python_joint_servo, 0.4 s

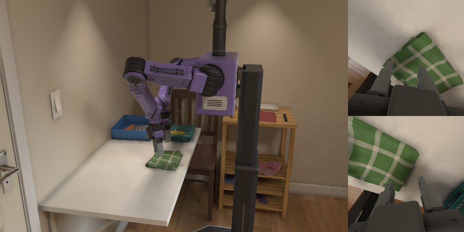R joints 84 32 63 118 -82 -78 78, 323 -74 871, -11 1 -99, 54 -84 -6, 50. L joints 105 20 40 120 74 52 -69, 322 96 865, -10 1 -99, 54 -84 -6, 50. Torso joints 846. Base. Camera -71 1509 1526, 21 -93 -31, -98 -22 0
right.servo_j([1.463, 0.562, 1.103, 2.067, -1.423, -1.366, 1.366])
right.gripper.move(0.050)
left.servo_j([1.836, 0.356, 0.706, 2.094, 1.299, 0.915, -1.213])
left.gripper.move(0.050)
torso.move(0.846)
base.move(0.000, 0.000, 0.000)

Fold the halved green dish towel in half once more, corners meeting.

right.servo_j([1.454, 0.552, 1.048, 2.170, -1.579, -1.356, 1.847])
left.servo_j([1.850, 0.279, 0.648, 2.199, 1.099, 0.856, -1.230])
